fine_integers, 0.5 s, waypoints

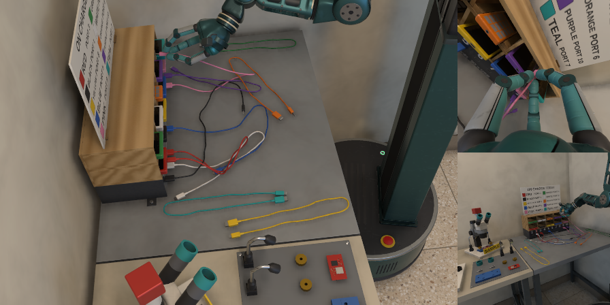R 591 93 197, 92 22 -33, 36 -81 47, 6, tips 0 -9 153, 12 7 152, -11 6 152. Base. Camera 245 1081 1058, 13 -61 -78, -99 -14 -6
59112,9269,19697,22686,8942,17034,629,0,-866,15331,1151,664,15249,-1073,620,15227,0,0,0

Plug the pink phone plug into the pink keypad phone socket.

56493,6374,18697,22746,8983,16926,0,0,-684,15244,1165,735,15245,-774,420,15063,14,0,-5
